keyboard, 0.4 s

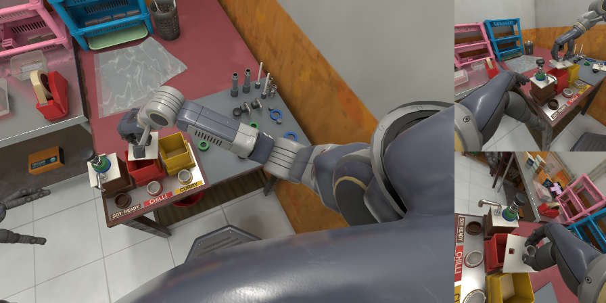R -258 582 316, -7 100 4, -96 -8 27, 19, tips 16 29 124, 23 60 125, 6 66 125, -10 43 56, -22 42 51. L -463 571 95, 55 79 26, 8 26 -96, 96, tips 15 12 123, 21 -106 124, 4 -106 125, -13 -107 122, -28 -104 102. Base. Head -22 64. Camera 763, 0 90 44, 100 0 0

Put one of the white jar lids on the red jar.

R> a24 f20 s12 i1 q7 x15
